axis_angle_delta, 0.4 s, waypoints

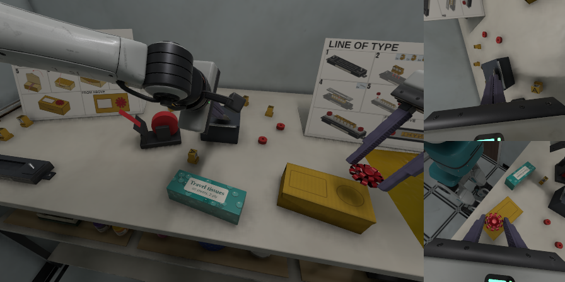R 376 -282 136, -16 48 -86, 95 31 0, 52. L 577 -12 128, 68 -28 -68, -65 20 -74, 0. Base. Camera 154 1 396, 76 1 -65, 1 -100 0

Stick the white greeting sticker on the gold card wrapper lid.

right position: 0.0 0.0 0.0; gripper: 5.0
left position: -1.4 -2.1 9.2; rotation: -0.22 -0.13 -0.97 21.9; gripper: 0.4
base: 0.0 0.0 0.0
